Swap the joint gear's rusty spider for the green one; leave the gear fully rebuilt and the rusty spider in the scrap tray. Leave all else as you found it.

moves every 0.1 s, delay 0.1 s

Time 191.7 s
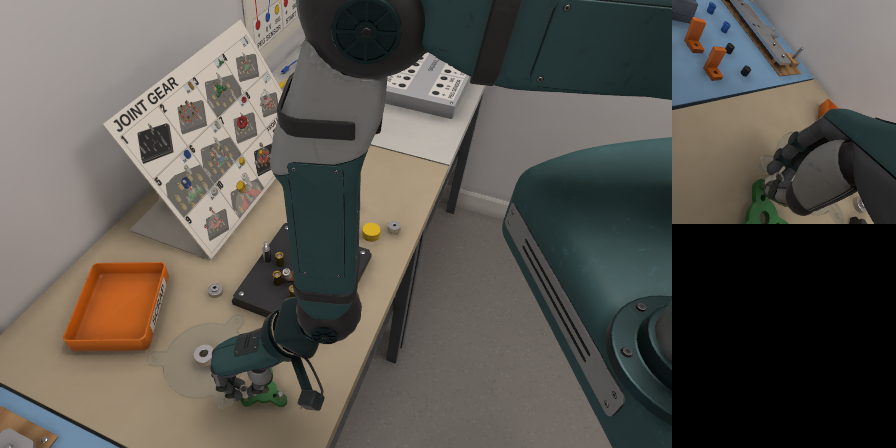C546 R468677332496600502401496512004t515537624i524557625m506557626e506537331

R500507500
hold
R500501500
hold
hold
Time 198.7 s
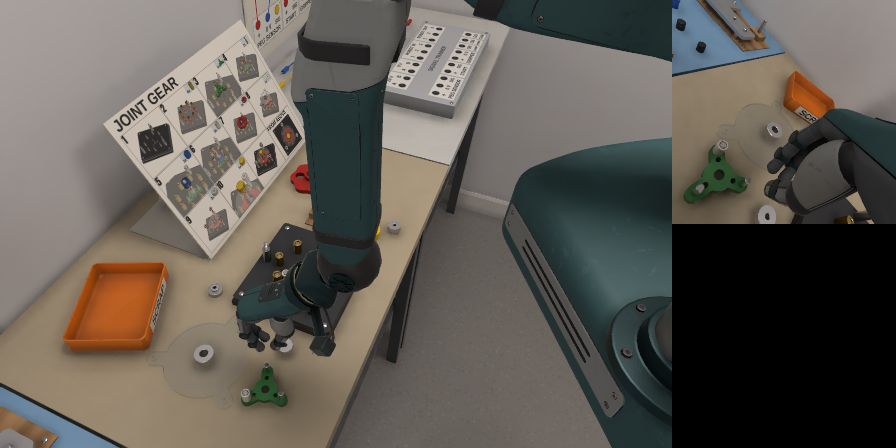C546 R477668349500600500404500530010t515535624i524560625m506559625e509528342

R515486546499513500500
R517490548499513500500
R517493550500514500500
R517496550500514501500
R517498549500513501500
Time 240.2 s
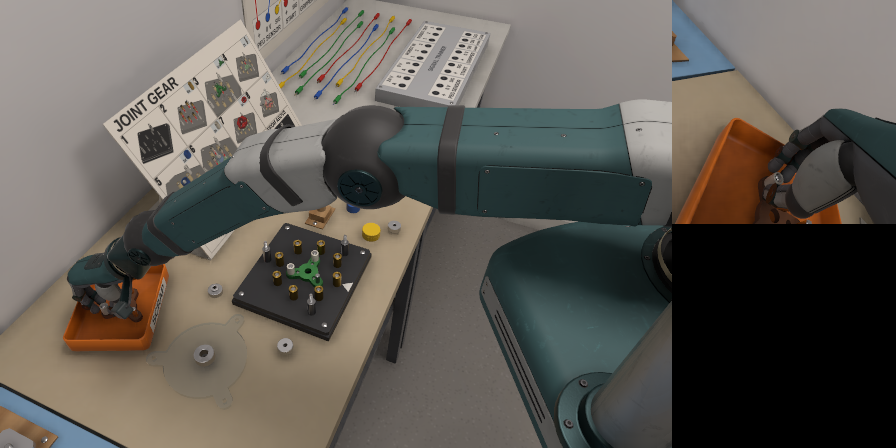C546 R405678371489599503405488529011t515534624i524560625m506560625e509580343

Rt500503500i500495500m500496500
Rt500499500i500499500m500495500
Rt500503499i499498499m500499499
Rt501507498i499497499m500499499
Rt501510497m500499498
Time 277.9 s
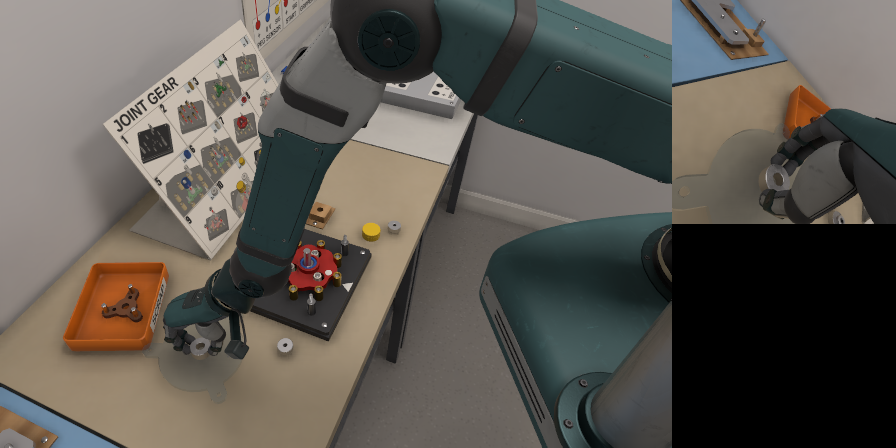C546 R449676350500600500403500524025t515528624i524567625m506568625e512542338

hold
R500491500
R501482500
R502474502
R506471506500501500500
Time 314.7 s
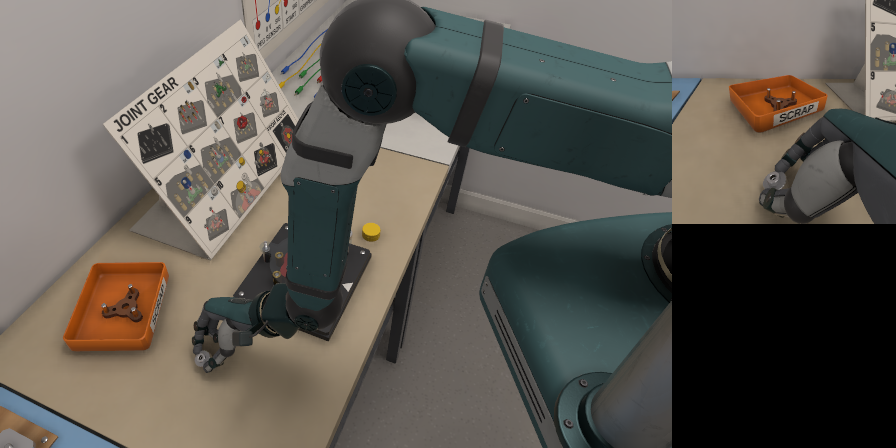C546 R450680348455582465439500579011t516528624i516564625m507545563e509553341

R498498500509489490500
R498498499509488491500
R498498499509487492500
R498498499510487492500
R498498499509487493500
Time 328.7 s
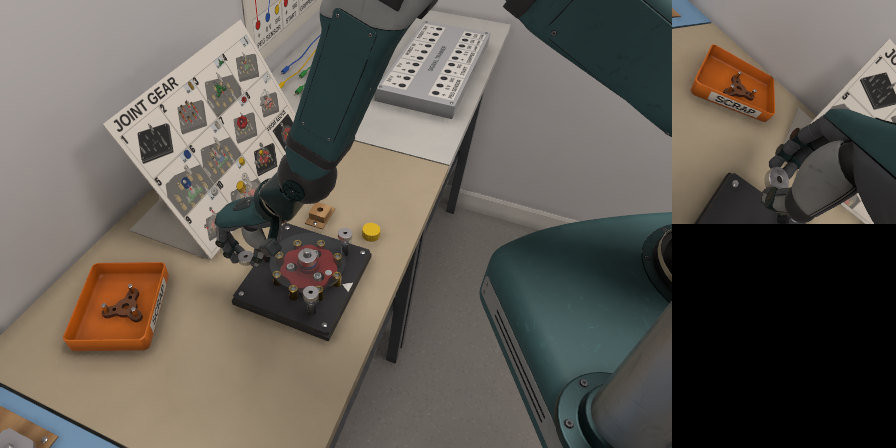C546 R466659384500600500413500549018t515530624i524563625m506564625e525527355

R511507530500506500500
R506511517
R503511507
R502506502
R501502501500500500500
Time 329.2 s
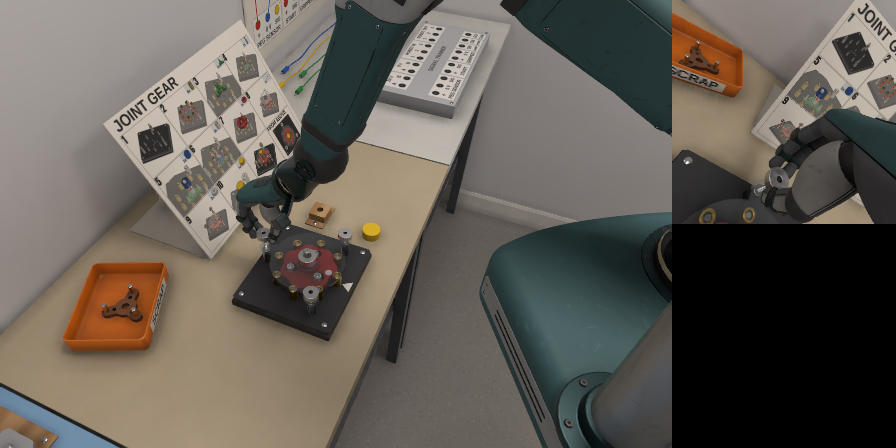C546 R470663396500600500418500557018t515530624i524563625m506564625e528530362

hold
hold
R500503500
R500505500
R500506500
R500505501
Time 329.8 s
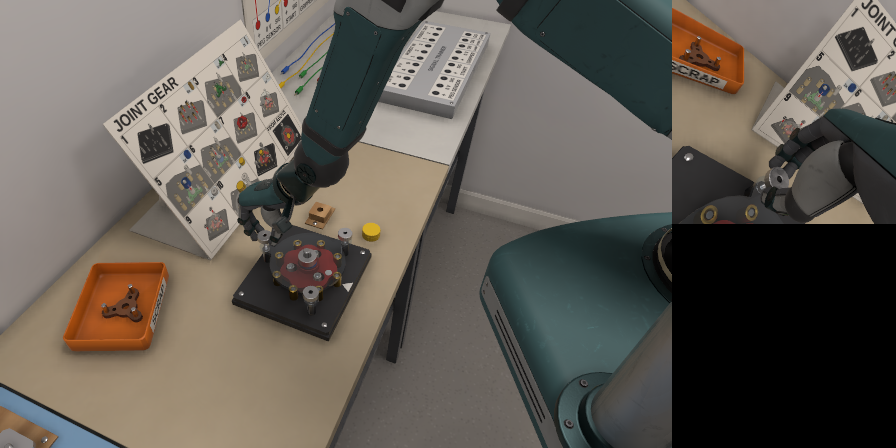C546 R471664397500600500418500557018t515530624i524563625m506564625e527532362

hold
hold
hold
R500502499
R500504499
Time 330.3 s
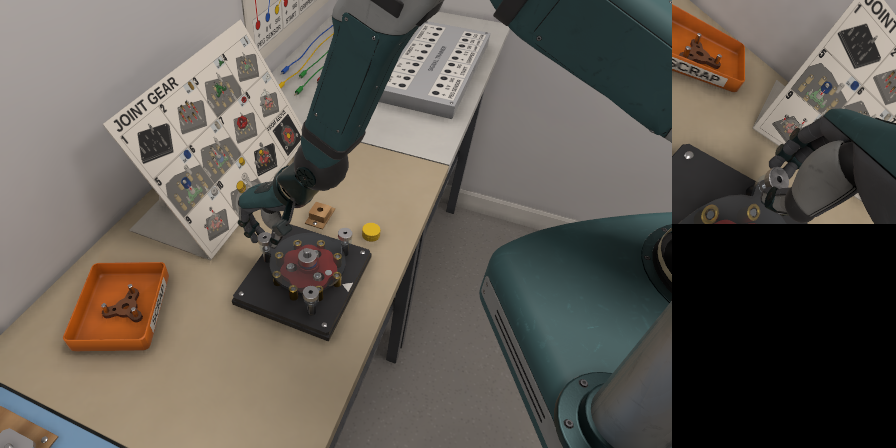C546 R471666397500600500418500557018t515530624i524563625m506564625e527533363

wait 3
R501500500
Rt501508498i499496499m500496499
R501499500t500503500i500499500m500499500
Rt500499500i500501500m500501500
R500499500t500497500i500503500m500503500
R500497500t500495500i500505500m500505500
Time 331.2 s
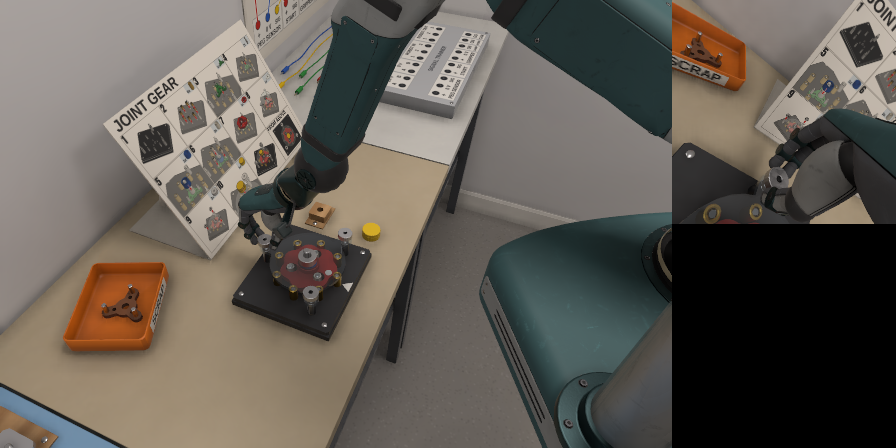C546 R471667397500600500418500557020t515530624i524564625m506565625e526534363

R500490500t500494500i500506500m500506500
R501484500500500501500i500504500m500503500
R503479502502501503500
R506477505505501507500
R508482507508502511500
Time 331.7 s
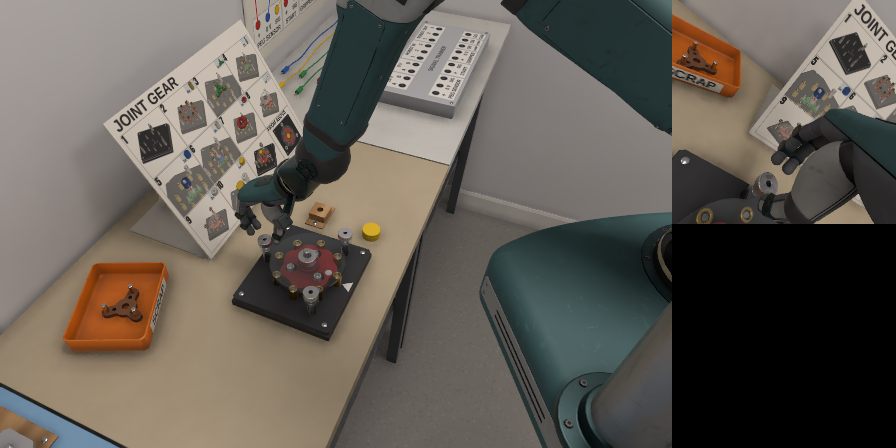C546 R471661397498600501418498558032t515523624i524570625m506571625e528529362

R510490508509502513500
R511496509510503514500
R511499509510502513500
R507500506506502508500
hold
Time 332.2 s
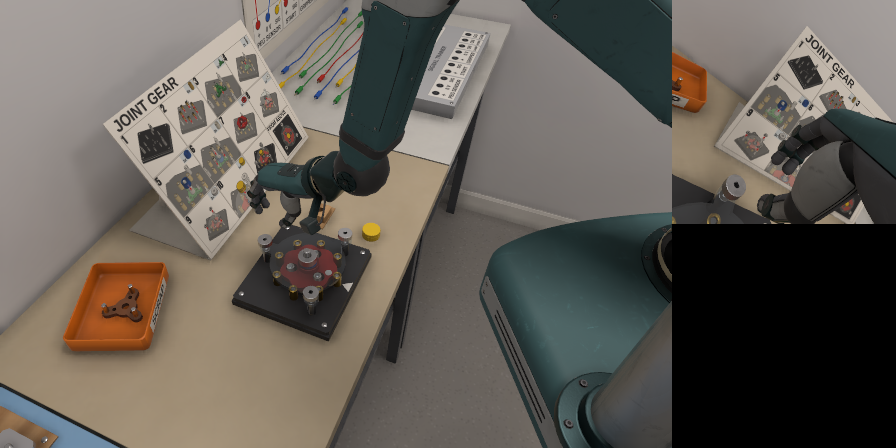C546 R475655402477596518424471558032t515523624i524570625m506571625e531528364

R500500500501500501500
R500500500
hold
Rt501500500i500501500
Rt515505501i500511501m500505502
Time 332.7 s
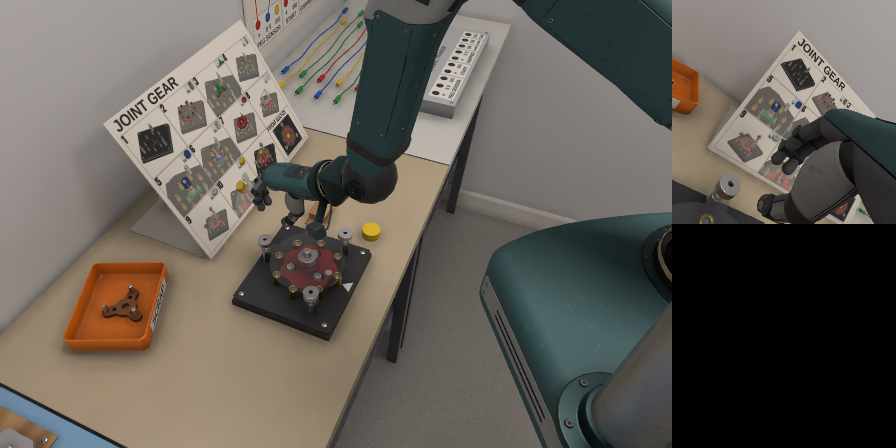C546 R476655402474595520425467558032t515523624i524571625m506571625e531529365

Rt540525493i502533497m500523504
Rt550545477i502553486m499556496
Rt535559461i502556474m498570479
Rt501560455i500534479m498553474
Ri500515488
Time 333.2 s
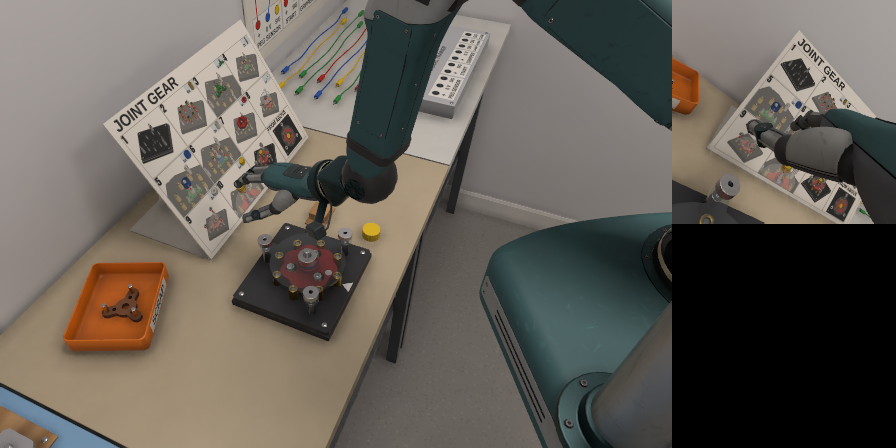C546 R476655403474595520425467558044t572575595i527632608m505637617e531529365

Rt489516489i500507494m500505495
Rt499498502i497493507m500492507
Rt498485511i491463524m499453522
Rt488472513i491430527m500410503
Rt475461507i495424514m502409464
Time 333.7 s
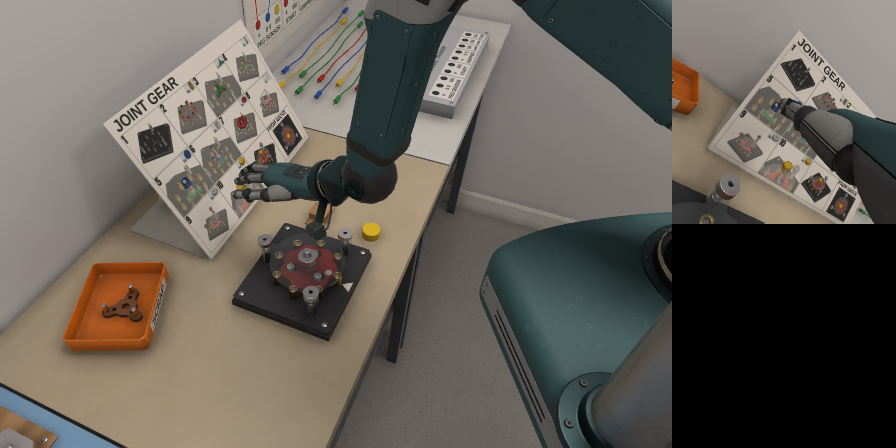C546 R476655402474595520425467558010t558593583i520617619m504618624e531529365

Rt469458496i499444500m502446453
Rt476469495i501473496
Rt485482497m500497491
Rt494496497i500496499m500499494
R500501500t498498497i500497499m500500495
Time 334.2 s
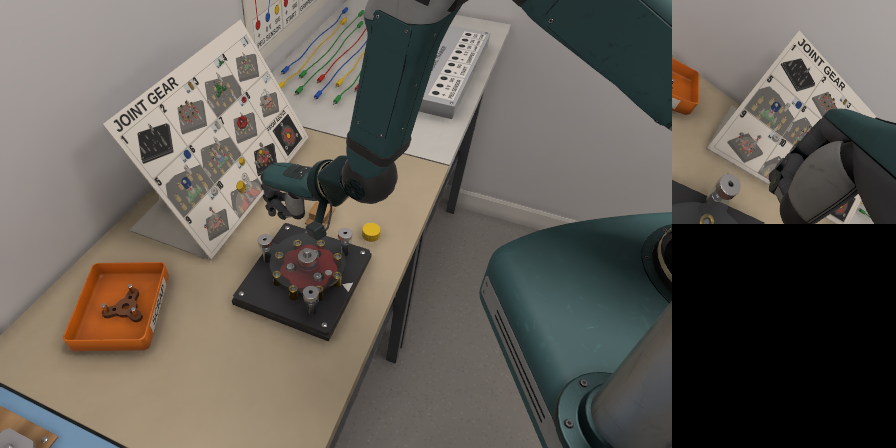C546 R476655402474595520425467558000t523545583i517550625m506543579e531529365

R500506500t499499498
R500513500
R500519500t499500499
R500521500
R501519500
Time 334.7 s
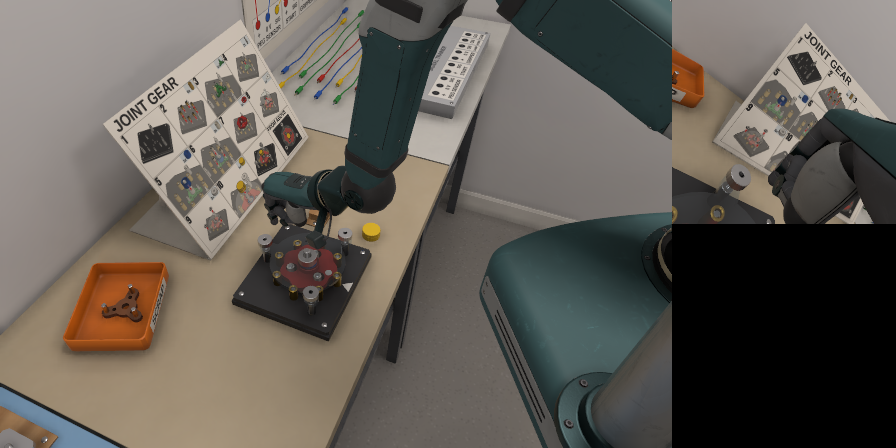C546 R475661402474595520425467558000t521544581i517548624m506543574e529534366

R501514500
R500507500
R500503500
hold
hold
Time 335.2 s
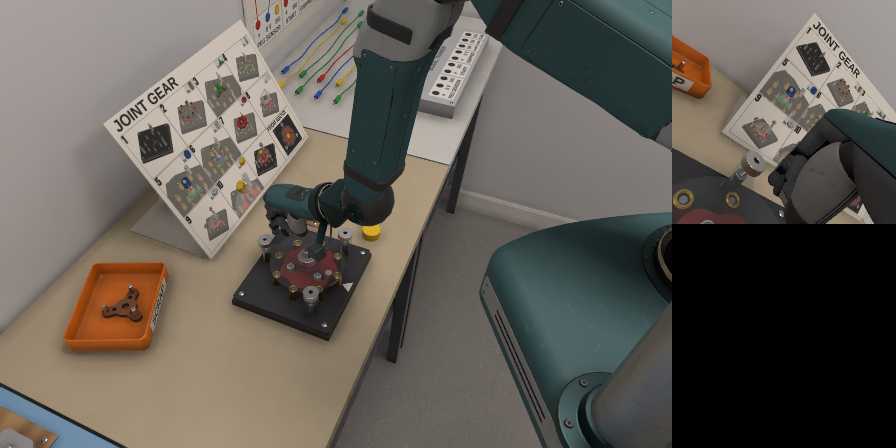C546 R476666402474595520425467558000t521545580i517548624m506543574e527539368

R503499491500499500500
R505499483500498500500
R501500481500497500500
R493500484500496500500
R488501486500496500500
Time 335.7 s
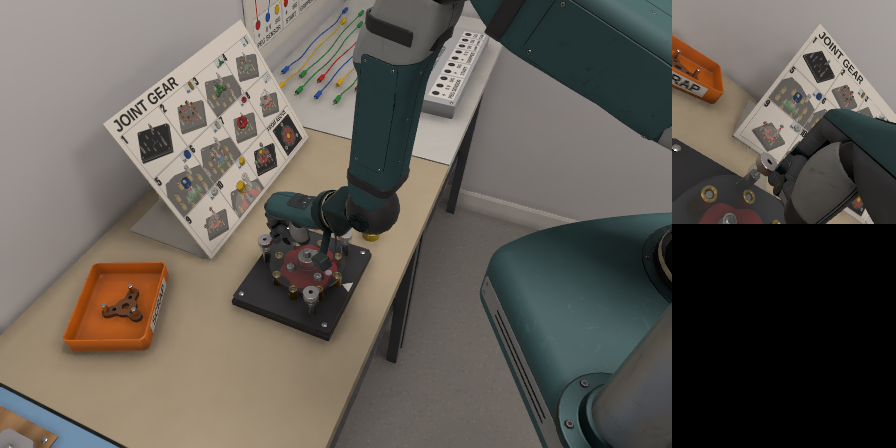C546 R476666396474594519423467555000t521545580i517547624m506543574e526538366

R485500488500496500500
R484500495
R484500502
R489500507
R494500510500501500500
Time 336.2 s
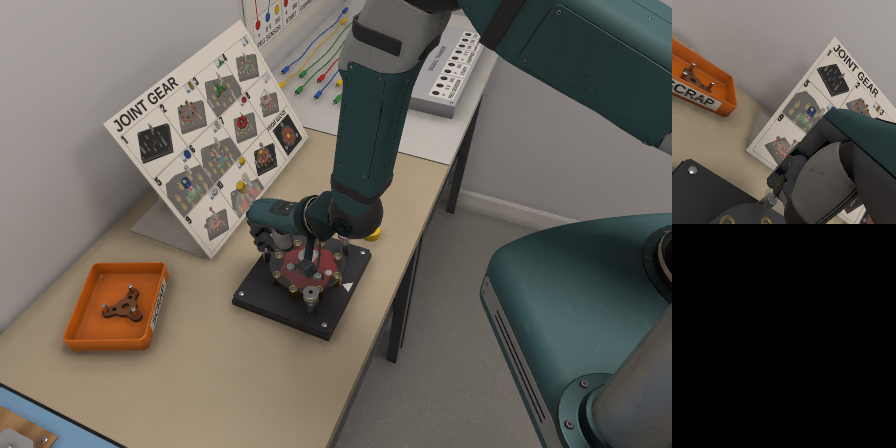C546 R469666394473595518421468552000t521544580i518545624m506543574e523539363

R500500513500502500500i499504501
R506500515500503500500i499505502
R513500515500503500500i499505502
R518500510500503500500i499502501
R518500504500503500500i500498500
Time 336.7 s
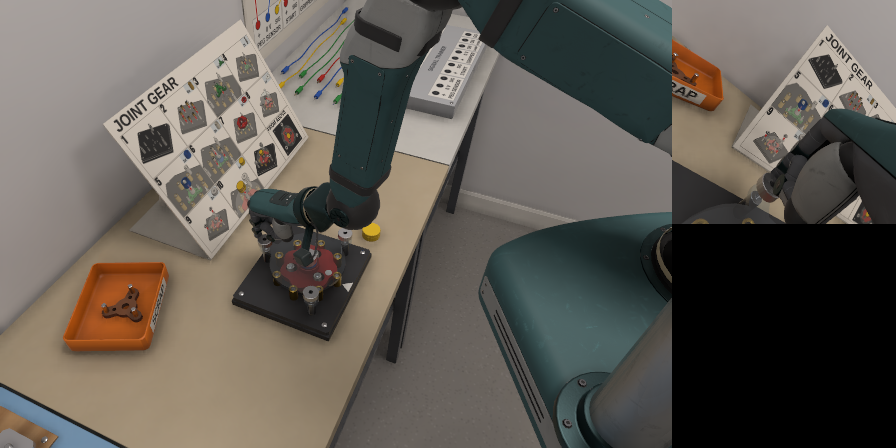C546 R470666400473595519423467555000t521544580i516555627m506543574e525540365

R516500499i500497499
R513500496i501495499
R509500492i501494498
R500500488500498500500i501495499
R493500486500497500500i500498499
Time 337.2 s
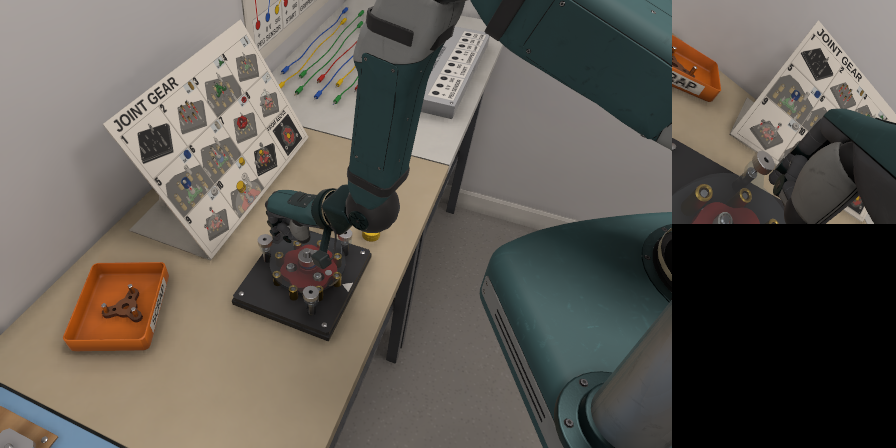C546 R477666398474594519424467556000t521544580i517549625m506543574e526539366

R488501487500496500500i500499500
R485500489500496500500
R485500495
R485500502i499504501
R489500507i499504501
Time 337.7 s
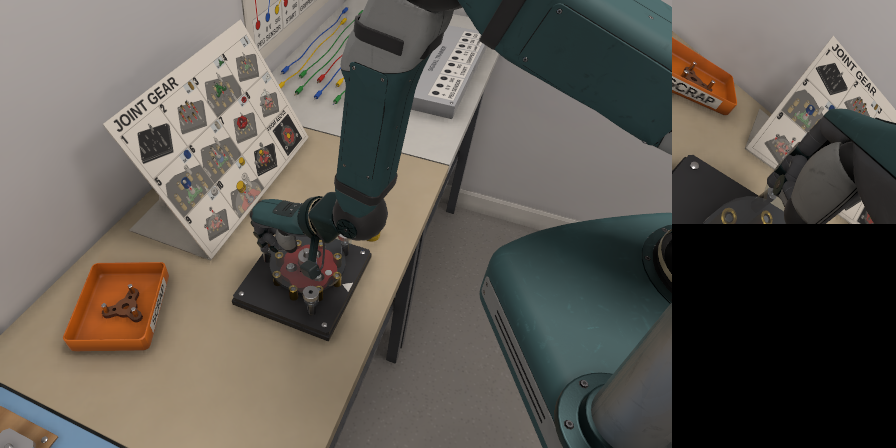C546 R470666393473595518421467552000t521544580i518545623m506543574e523539363

R494500510500501500500i499504501
R500500513500502500500i499505502
R506500515500503500500
R512500513500503500500i499504502
R517500509500503500500i500498500
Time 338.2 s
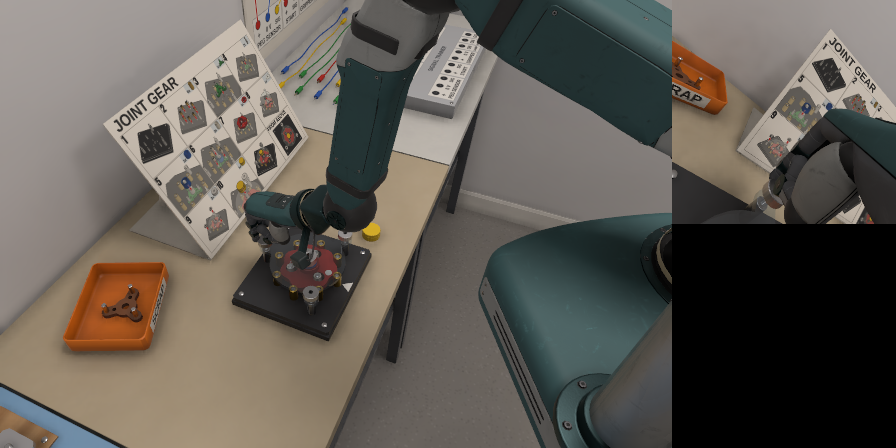C546 R468666398473595519422467554000t521544580i516553626m506543574e524540364

R518500504500503500500i501496499
R517500501i501494498
R511500504500502499500i501493498
R505500508i501494498
R501500506500501500500
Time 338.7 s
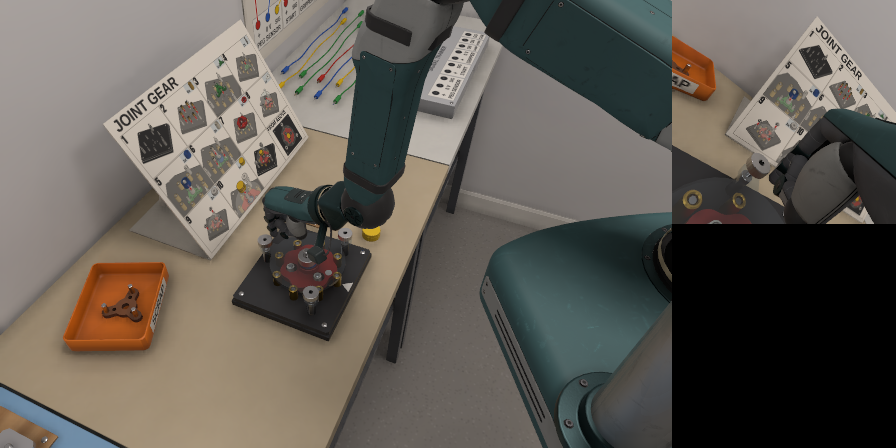C546 R475666401474595520425468557000t521544580i517549625m506543574e526539367

hold
R501500501i500499500
Ri500499500
Ri500500501
hold
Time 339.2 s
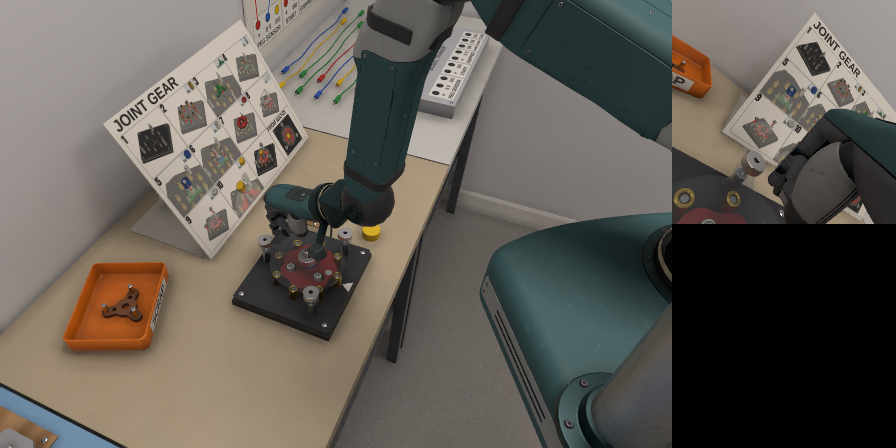C546 R476666402474595520425467558000t521544580i517547624m506543574e527539368

R502500495
R504500487500498500500
R502500482500497500500
R496500483500497500500
R491500485500497500500
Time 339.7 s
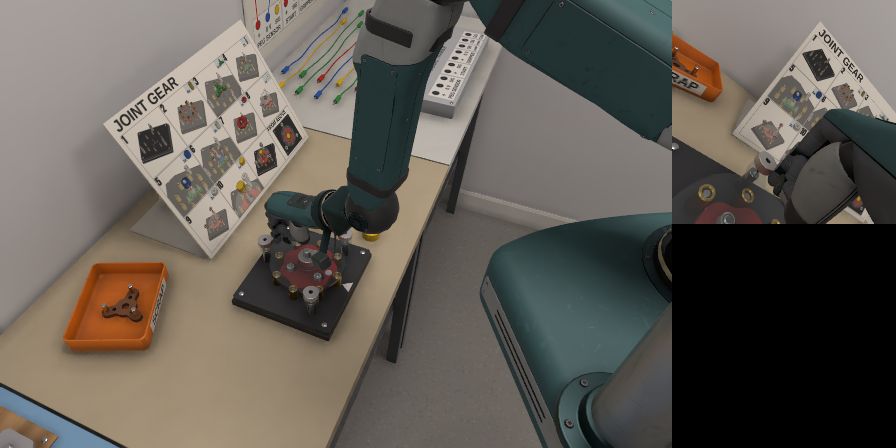C546 R476666397474595519424467556000t521544580i517547624m506543574e526539366

R486500487500496500500
R484500491500497500500
R484500498500498500500
R486500505i499504501
R491500509500501500500
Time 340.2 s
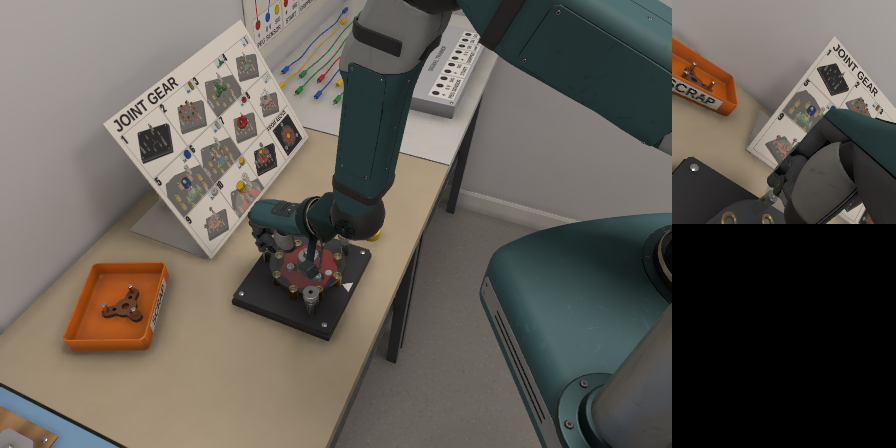C546 R469666393473595518421468552000t521544580i518545624m506543574e523539363

R497500512i499504501
R503500514500503500500i499504501
R509500515500503500500i499504502
R517500512500503500500i499504501
R520500507500503500500i500499500
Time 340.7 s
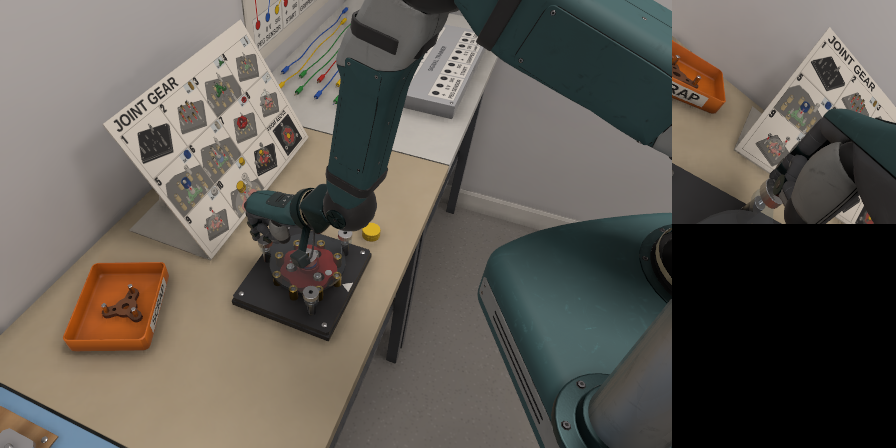C546 R469666399473594519423467554000t521544580i516553626m506543574e524540364

R518500501i501495498
R514501497500501499500i501493498
R511501494i501492498
R505500489500499500500i501496499
R497499486500498500500
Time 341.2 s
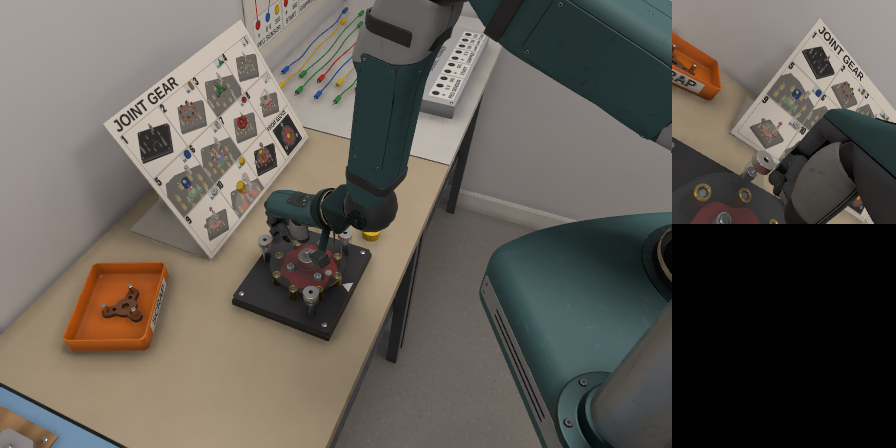C546 R477667398474595519424468556000t521544580i517548625m506543574e526539367

R490500486500497500500
R486500488500496500500
R485500493500497500500
R485500499i499502501
R487500504
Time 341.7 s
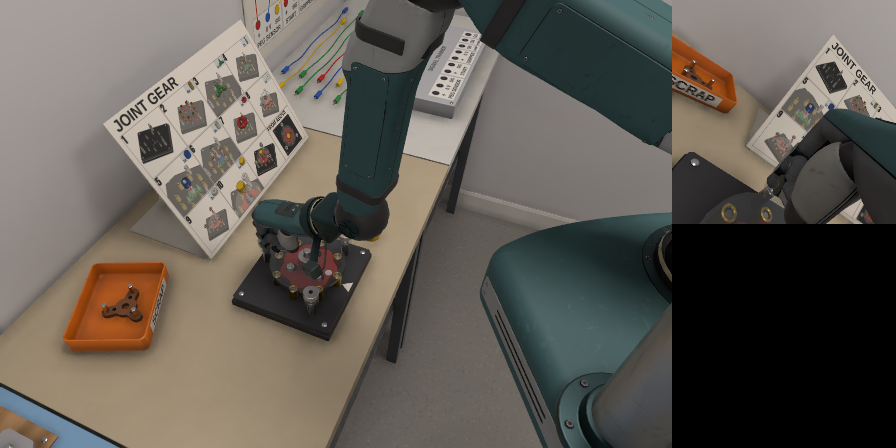C546 R471666393473595518421468552000t521544580i518545623m506543574e524539363

R492500509i499504501
R497500512500502500500i499505502
R503500514500503500500i499504502
R509500514500503500500i499503501
R514501511500503500500i499501500
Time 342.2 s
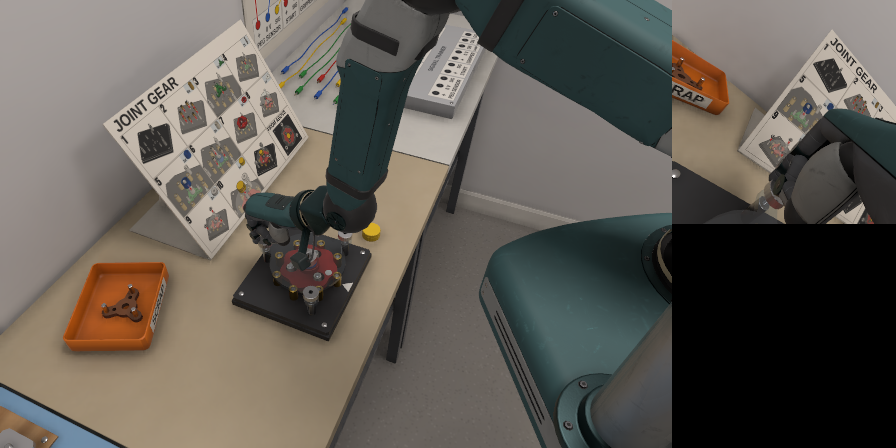C546 R468666398473595518422468554000t521544580i517551625m506543574e524540364

R517501506500503500500
R518500501i500499500
R516500497i500498499
R513501492i500496499
R506501489500499500500i500496499
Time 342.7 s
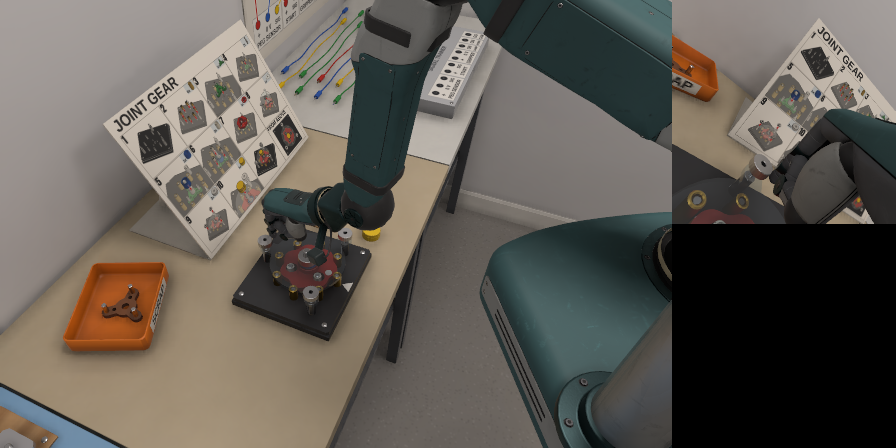C546 R476666400474595519424467557000t521544580i517549625m506543574e526539367

R497500487500497500500
R491500487500497500500i500501500
R486500487500496500500i500502501
R484500491500497500500i500501501
R484500498500498500500
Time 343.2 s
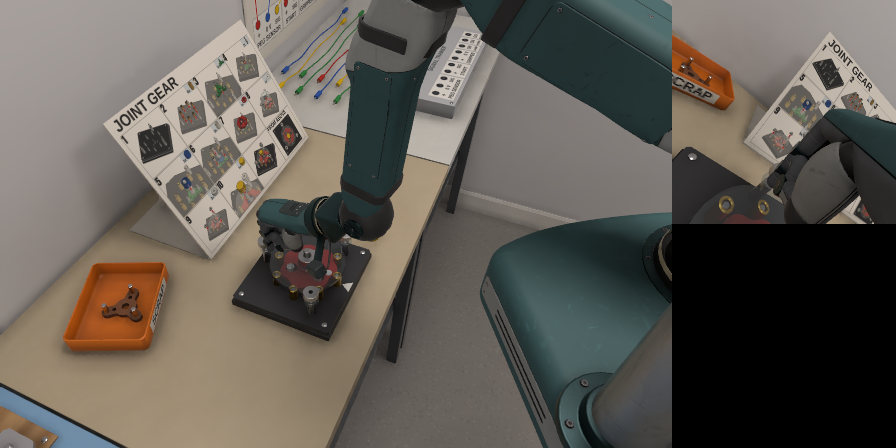C546 R473667393473595518421467553000t521544580i518545623m506543574e524539364

R486500505i499504501
R492500509i499503501
R498500511500502500500i499503501
R503500514500503500500i499504501
R509500515500503500500i499505502
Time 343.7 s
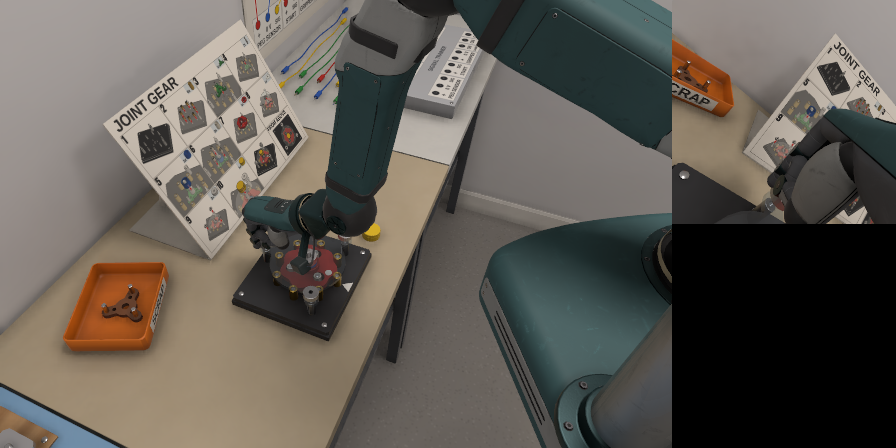C546 R467667396473595518421467553000t521544580i517547624m506543574e523540363

R516500512500503500500
R519500506500503500500i501496499
R517501502
R515501497500501499500i501493498
R513501493i501493498
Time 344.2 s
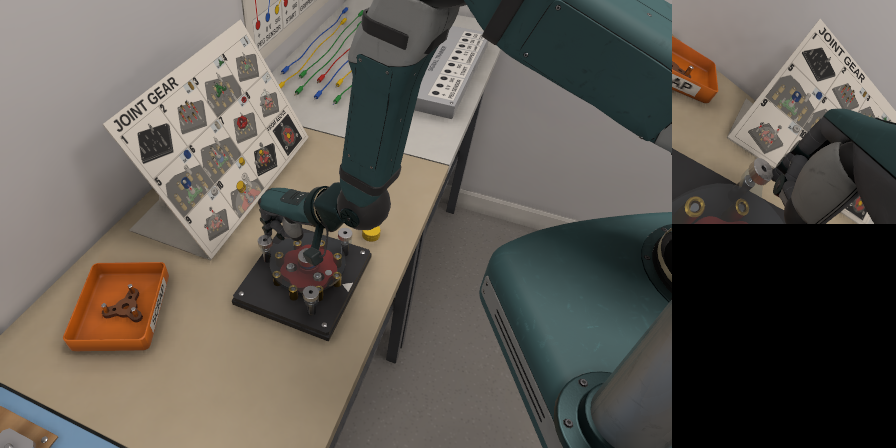C546 R474667400474594520424467556000t521544580i517553626m506543574e526540367

R506500489500499500500
R496500487500498500500
R490500486500497500500
R487500488500496500500i500502501
R485500492500497500500
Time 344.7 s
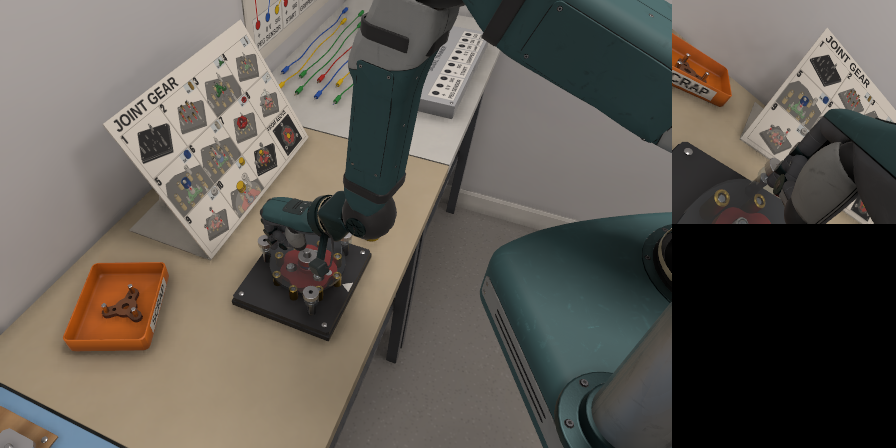C546 R474667394473595518422468554000t521544580i518545624m506543574e525539365

R484500498i499504501
R485500505
R491500509
R498500511500502500500
R503500513500503500500
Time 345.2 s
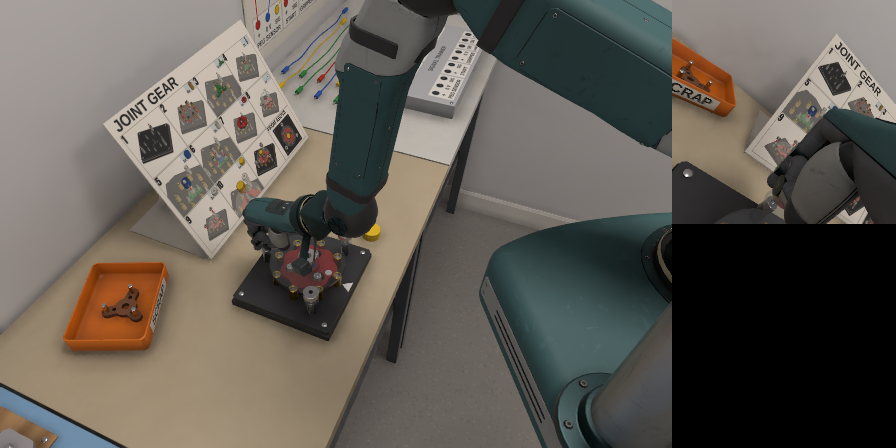C546 R468667395473595518421468552000t521544580i518545624m506543574e523540363

R510500514500503500500i499505502
R517500512500503500500i499504501
R520500507500503500500
R518501501
R513501501500502499500i500496499
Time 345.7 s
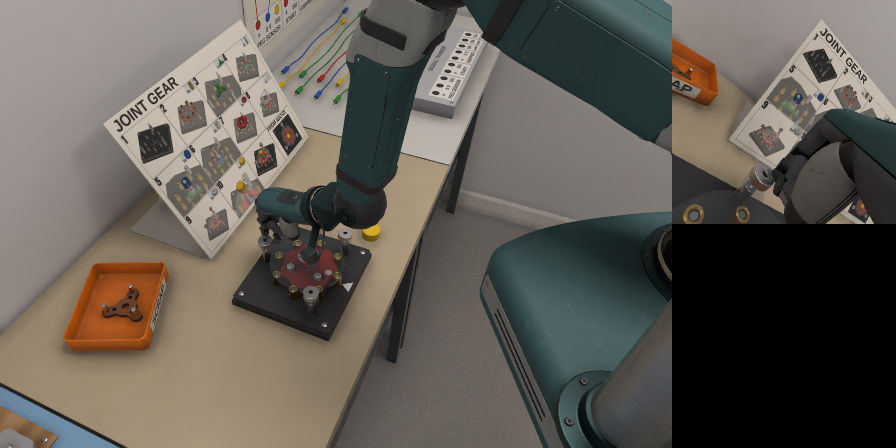C546 R473667401473594519424467556000t521544580i516553626m506543574e525540366

R508501506i501495499
R503500507500502500500i500497499
R501500504500501500500
hold
hold
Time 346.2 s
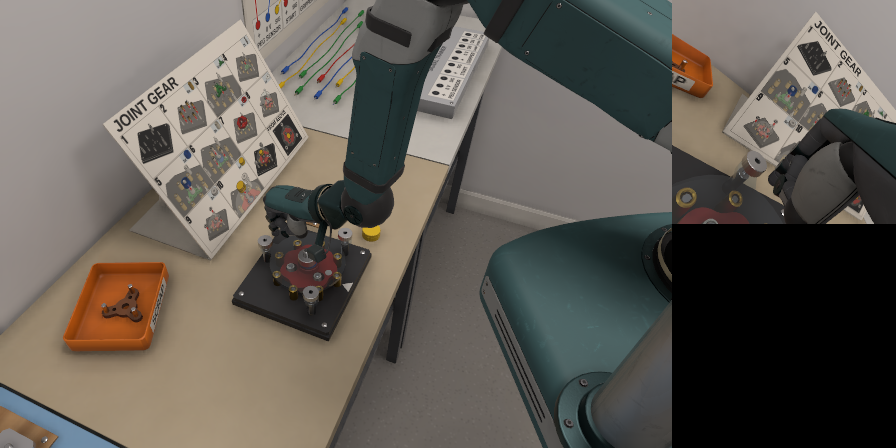C546 R475667402474595520425468558000t521544580i517548624m506543574e527540368

R504500492500499500500
R506499484500498500500
R501499481500497500500
R493500484500497500500
R488501487500496500500
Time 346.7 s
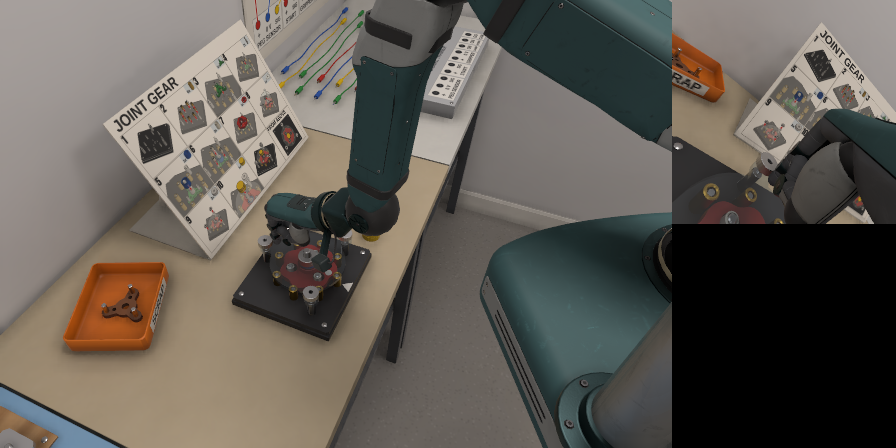C546 R476667396474595519423468555000t521544580i517547624m506543574e526539366

R484501489500496500500i500501500
R483501494i500501500
R484500501
R490500507
R495499510500501500500i499503502
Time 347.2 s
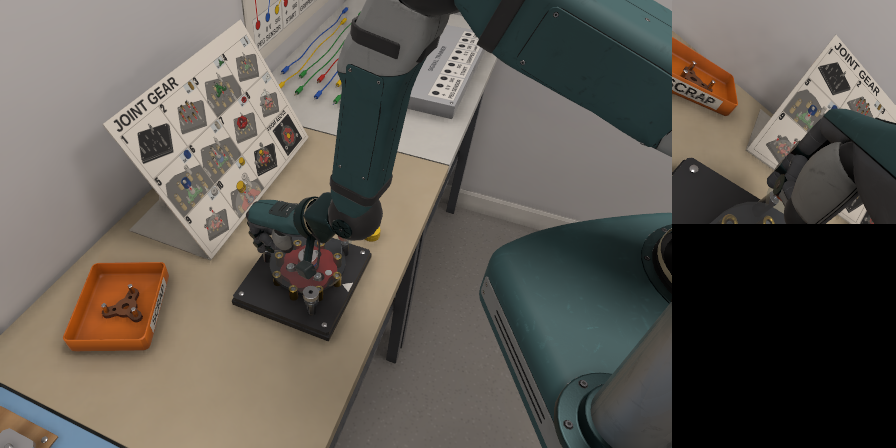C546 R469667394473595518421468552000t521544580i518543622m506543574e523540363

R500499513500502500500
R505500516500503500500i498508504
R512499517500503500500
R519499519501504500500i497513506
R503500505499500500500i497516506 B500500500
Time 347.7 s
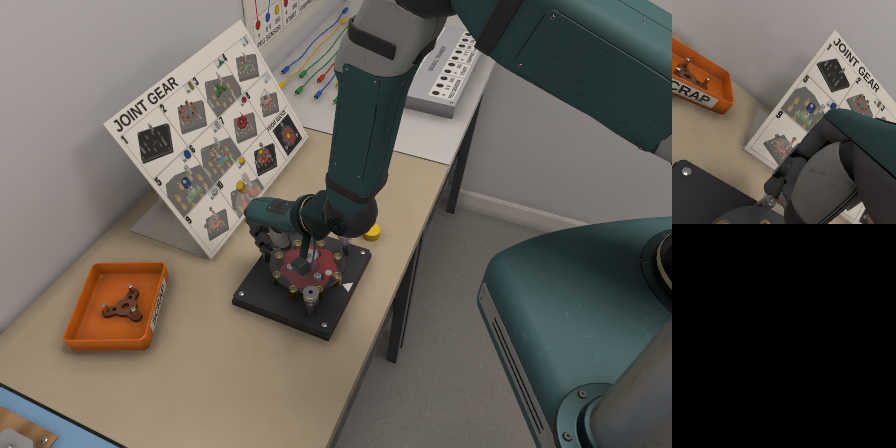C546 R470667395474595518422469554000t521542581i520533618m506543574e524540364

R491500498499498501500i496522509
R486501493
Rt500501500i495525510
Ri496524508
Ri496522507
